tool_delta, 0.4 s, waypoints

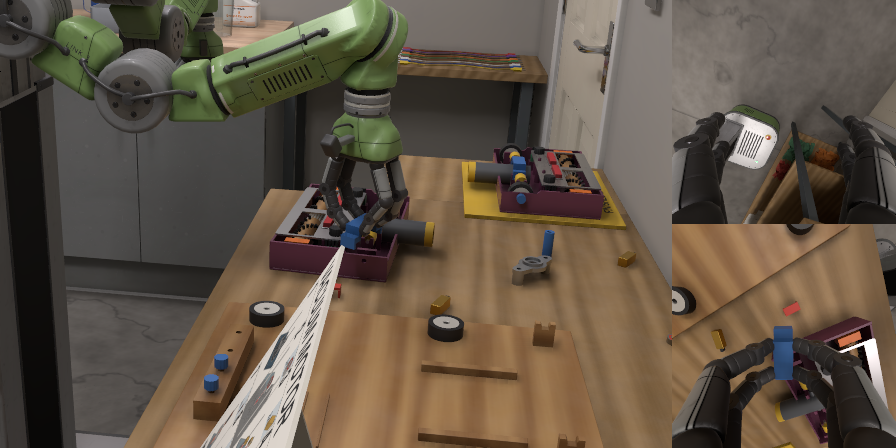R 52 423 1161, 1 100 3, -83 -1 56, 16, tips 19 -16 146, 18 15 146, -18 15 146, -18 -17 146. L -268 439 1897, 0 100 0, 96 0 29, 126, tips 18 74 147, 18 -74 147, -18 -74 147, -18 74 147. Base. Camera 524, 1 35 94, 100 -4 0

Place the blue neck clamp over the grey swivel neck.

R387547505499497467485t500521490i500471484m500472485r500529485 L500500501500500500500 B500500500
